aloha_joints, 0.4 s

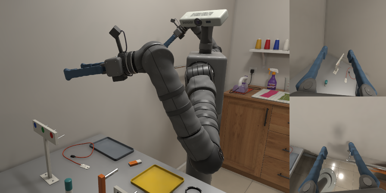R joints 77 109 -14 135 -113 120 -1, 294 -450 513, 70 -16 -69, -14 -99 8, 79. L joints -14 55 74 123 -121 88 -25, 406 576 482, 98 -6 -19, -5 -100 5, 74. Camera 49 1190 593, 22 -94 -27, -97 -24 1
[-0.236, 0.965, 1.284, 2.154, -2.118, 1.530, -0.428, 0.59, 1.344, 1.905, -0.246, 2.353, -1.978, 2.091, -0.021, 0.63]

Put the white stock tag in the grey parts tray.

[-0.137, 1.075, 0.965, 2.082, -1.946, 1.457, -0.259, 0.39, 1.828, 1.994, -0.722, 2.379, -1.638, 1.732, -0.076, 0.45]
